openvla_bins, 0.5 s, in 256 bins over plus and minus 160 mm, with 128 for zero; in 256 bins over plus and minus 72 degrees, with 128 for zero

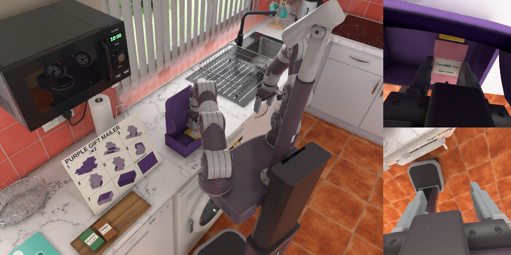R 355 -105 1511, -5 68 73, 80 -41 44, 80. L 20 -13 1663, -3 73 68, 66 -50 56, 49. Base. Camera 2137, 2 -73 -69

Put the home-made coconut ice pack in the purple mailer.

128 128 128 128 128 128 217 123 154 160 128 128 128 117 128 128 128
